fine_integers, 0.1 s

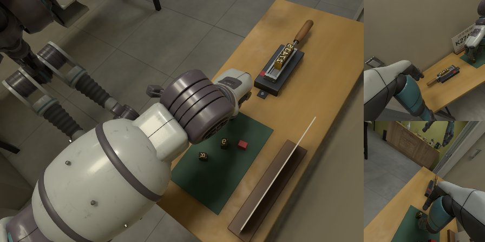R 684 197 65, -2 3 -100, -3 100 3, 13, tips 21 34 153, 23 82 155, 9 54 93. L 538 527 253, 0 0 -100, -100 0 0, 119, tips 21 14 152, 30 -128 154, 6 -130 154. Camera 851 -45 582, -41 26 -87, 76 62 -18
68413,19701,6518,512,-31256,-531,1321,2123,3410,15303,2317,8167,15471,896,5375,9252,53766,52680,25309,22214,-22213,3,11900,2148,1380,15184,2980,-12805,15411,581,-13011,15448

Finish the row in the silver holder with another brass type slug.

68353,20114,6017,374,-31312,-421,1257,2158,3422,15302,2314,8151,15471,895,5381,9270,53765,52652,25318,22212,-22210,7,11900,2137,1352,15194,2972,-12896,15437,581,-13010,15448
